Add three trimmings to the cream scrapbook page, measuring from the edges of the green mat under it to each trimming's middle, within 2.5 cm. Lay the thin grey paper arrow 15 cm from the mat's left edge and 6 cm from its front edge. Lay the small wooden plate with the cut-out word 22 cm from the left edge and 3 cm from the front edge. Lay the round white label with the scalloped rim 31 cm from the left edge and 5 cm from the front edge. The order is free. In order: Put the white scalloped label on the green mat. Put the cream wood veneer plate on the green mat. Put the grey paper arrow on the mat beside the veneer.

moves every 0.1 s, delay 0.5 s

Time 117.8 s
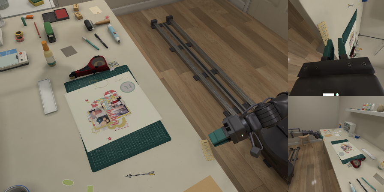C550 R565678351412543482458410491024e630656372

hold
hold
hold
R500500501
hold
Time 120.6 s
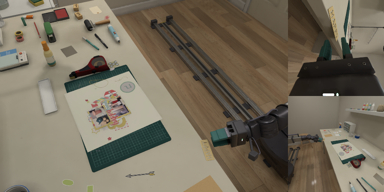C550 R567689356404527488473404497030e635676374

hold
R501500500500500500470
hold
hold
hold
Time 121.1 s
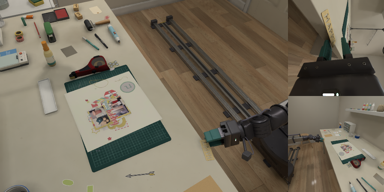C550 R562689355404526487474404496030e630676373

hold
hold
hold
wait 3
R500499500
R500495500e500495500
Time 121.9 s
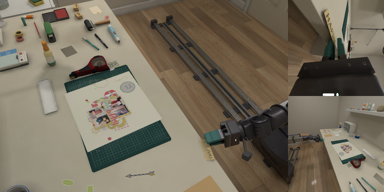C550 R562689355404526487474404496002e630676373

R500487500e500487500
R500478500e500479500
R500472500e500476500
R500468500e501475500
R500470500e500476500
R500471500e500476500
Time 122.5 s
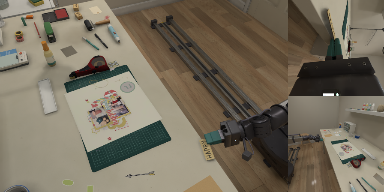C550 R562688355404526487474403496000e630674373

R500476500e499476500
R500483500e499479500
hold
hold
hold
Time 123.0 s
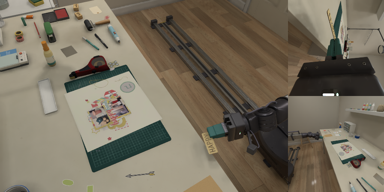C550 R562673355404524487476403497000e631661373

R492499507500499501500
R483499515500498501500
R472500525501496500500
R466502531501495499500
R462504536501495498500
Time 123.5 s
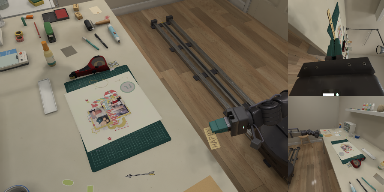C550 R562669355404526487474404496000e630656373

R461505536501495497500
R461506537501495496500
R461507536502495495500
R461509536502495495500
R461510536502494494500
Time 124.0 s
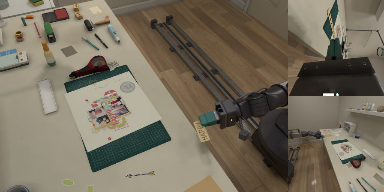C550 R549670367406527481473404494000e618656385

R462511536502495494500
R462511537502495493500
R461512537502495492500
R461513537503495491500
R462514536503495491500
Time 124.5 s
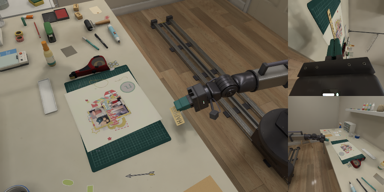C550 R531673383409534475468406489000e598656403

R464514535503495491500
R470513529503496492500
R479510520503497493500
R489506511
hold
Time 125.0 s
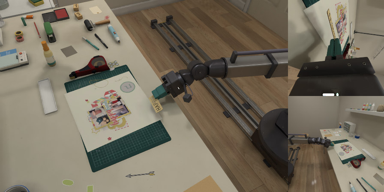C550 R512678401417546468457411482000e575656420

hold
hold
hold
hold
hold
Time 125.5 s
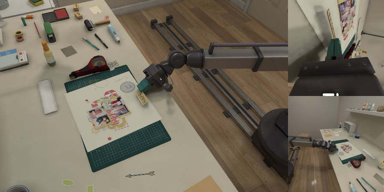C550 R501683412424556466450417477000e563656429

R500499499
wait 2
R500500500
hold
R498502499501500498500
R495505498502500496500
R493507497502500495500
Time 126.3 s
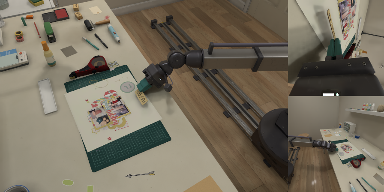C550 R501683412424555466450417477000e563656429

R494507497502500496500
R497505498501500497512
hold
hold
hold
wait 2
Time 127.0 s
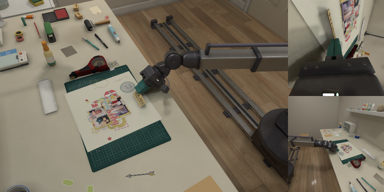C550 R499686411428561467445421475000e559656427

hold
hold
R501500501
R504501502
R507501504
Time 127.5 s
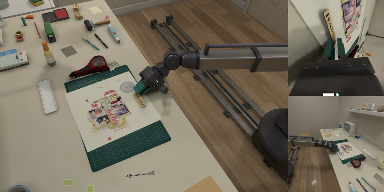C550 R499686411428562467444421475012e559656427

R509500504
R511500505
R512499502500500500488
R509495483499501503500
R504490461498502506500
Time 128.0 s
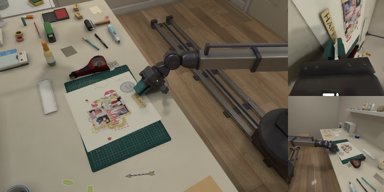C550 R500686411428561467444421475012e560656428

R501489447497502507500
R500490446497502506500
R501493445498502505500
R501494445498502504500
R502496446499502503500
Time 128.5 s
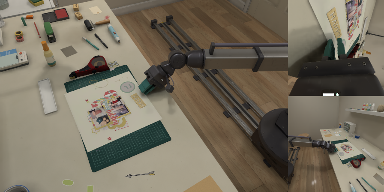C550 R504684406425558468447419477011e566656423

R501497446499502502500
R501499445500502501500
R502500445500503500500
R502501446
R502503446500502499500
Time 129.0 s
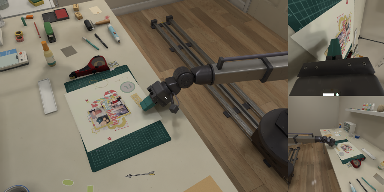C550 R504681379420551469452414481000e568656399

R502505445501502497500
R502506446501503496500
R502507447502502495500
R502509449502502494500
R502510458502502494500
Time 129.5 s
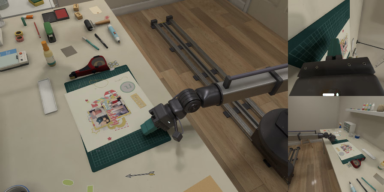C550 R505681352419551472451414483000e568656374

R502509470501502494500
R501509484502501494500
R500508494502500493500
R499507500502499494500
R499506500501500495500
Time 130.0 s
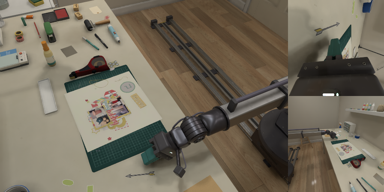C550 R506685329422558476444419483000e566656349

R500504500
R500502500500500499500
hold
hold
R506501503500499500500
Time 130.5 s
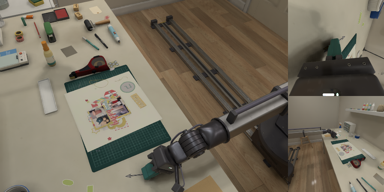C550 R506688323428566479436425481000e563656344

R513502505500498500500
R522502510500497499500
R528502513500496499500
R533502516501495499500
R534502516501495499500
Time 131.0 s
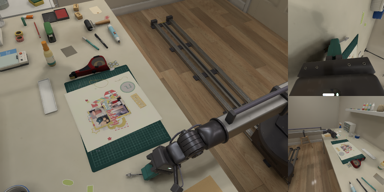C550 R506689323429568479435426481000e563656345

R534502516500495499500
R534502517500495499500
R533502516500495499500
R533502516501495499500
R533502516501496499500
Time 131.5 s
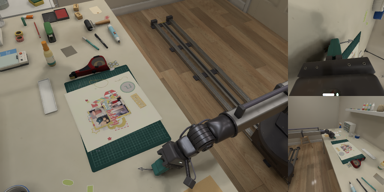C550 R518689328431567475437426477000e576656352

R534502516501496499500
R534502516500495499500
R534502516500495499500
R532502516501495499500
R531502515501495499500
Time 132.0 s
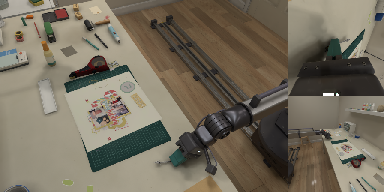C550 R533689336433567469439426472000e590656362

R526502513
R519502509500497498500
R511502505
R505502502501499499500
hold
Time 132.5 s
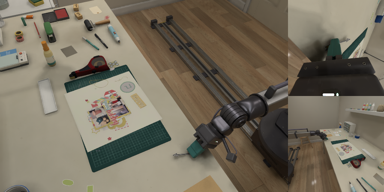C550 R549689343435567464442426467000e605656372

hold
R504502502
R508502503
R511502504
R511502504
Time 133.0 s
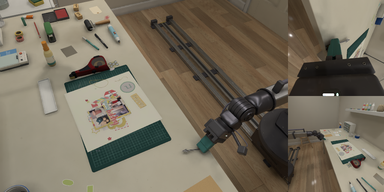C550 R556689346437567462443426465000e610656375

R507501503500500500500
R504498502499500501500
R502494501497500504500
R502489500495500507530
R508483501494502511500
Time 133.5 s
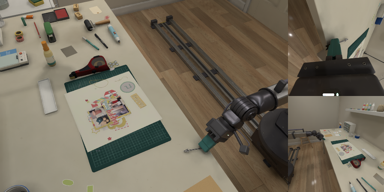C550 R558689347436567462443426465000e613656376

R515477503493504514500
R521473504491505516500
R522471504491505517500
R522470504491506517500
R521471503492505516500
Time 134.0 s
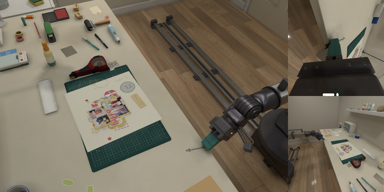C550 R560686348432561459448421469000e618656378

R514481501494503511500
hold
R500497500
hold
hold
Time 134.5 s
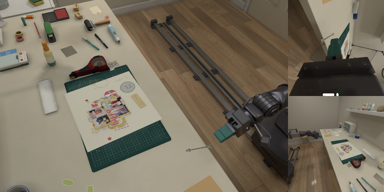C550 R571672350414532460471405486008e635656381

hold
hold
R500502500
R500509500e500508500
R500517500e500517500
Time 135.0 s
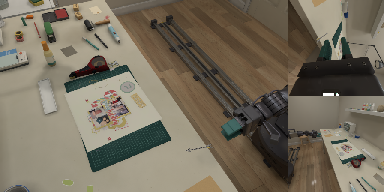C550 R572669350413527460475404488030e638656381

R500525500e500522499
R500530500e499525499
R500531500e499525499
R500530500e500524499
R500528500e500524500
R500522500e501524500
R500513500e501516500
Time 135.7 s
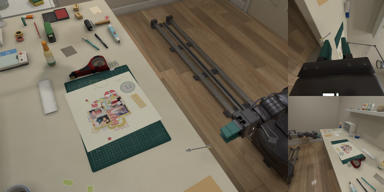C550 R572678350413528460475404488030e637664381

hold
hold
R487499498
R475499495499501500500
R474499494
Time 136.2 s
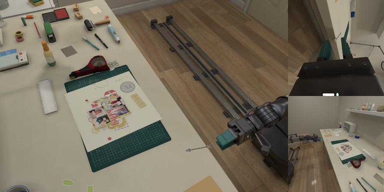C550 R572689350413528460475404488030e638676381

R484498495499500501500
R494493498499500504500
R499490500498500506500
R501491501498500505500
hold
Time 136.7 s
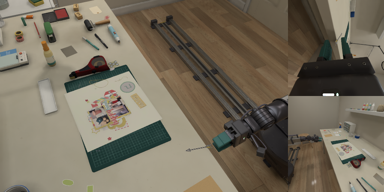C550 R566689349412527460475404489030e631676379

R500499500
R500500500500500500470
hold
R500500500
hold
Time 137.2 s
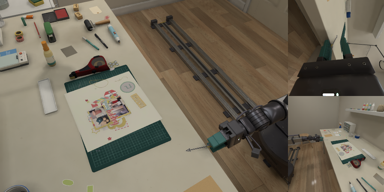C550 R564686348411520460481402491030e630676379

hold
hold
hold
hold
hold
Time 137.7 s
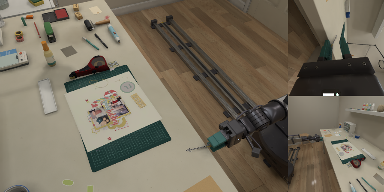C550 R564686348411520460481402491014e630676379

hold
hold
hold
hold
hold
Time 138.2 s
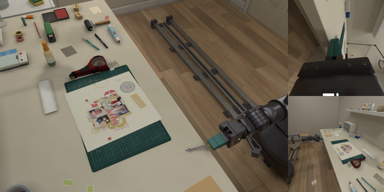C550 R564686348411520460481402491000e630676379

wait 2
R500498500
R500492500e500492500
R500483500e500484500
R500475500e500478500
R500469500e501475501
R500470500e500475501
R500471500e500475500
R500473500e500476500
R500478500e499475500
R500487500e499484500
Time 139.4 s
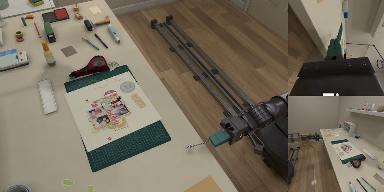C550 R564677348411520460482402492000e630668379

hold
hold
hold
hold
R491498506499499501500
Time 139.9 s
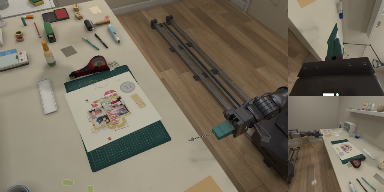C550 R564666348411520460481402492000e630656379

R481497513
R469499522500497501500
R461500528501496500500
R456502532501495499500
R455504532501496498500
R455506532502496497500
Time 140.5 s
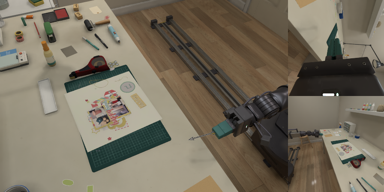C550 R561666350411519459482402492000e627656381

R455508532503496496500
R455510533503496495500
R455512533503496493500
R456514532504496492500
R457515531505496492500
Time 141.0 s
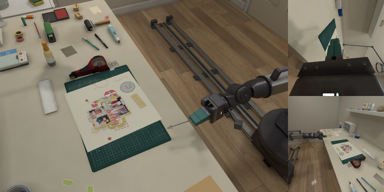C550 R540667365415522453481402489000e606656395

R465514526505496493500
R475512519504497494500
R488507510503499496500
hold
R500501500
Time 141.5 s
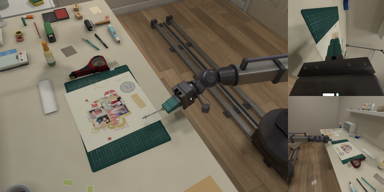C550 R518673381421534449471406482000e582656409

hold
hold
hold
R496504497501500498500
R493508495503500496500
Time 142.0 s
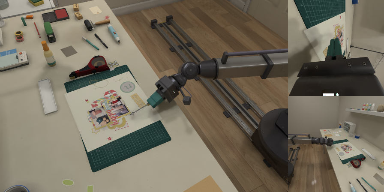C550 R512676386425540448467409477000e574656414

R493509495503500495500
R495506497502500496516
R497503499
hold
hold
hold
